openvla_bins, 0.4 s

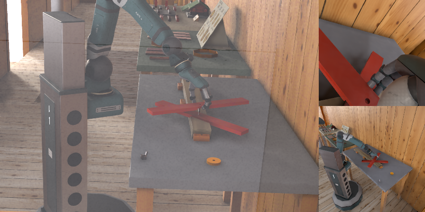R 152 -8 1903, 8 92 38, 68 23 -70, 43, tips 16 17 125, 21 77 125, 4 73 124. Base. Camera 1509, 5 -94 -32

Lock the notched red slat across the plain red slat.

128 135 130 128 128 126 76 128 128 128 128 128 128 128 128 128 128 128 128
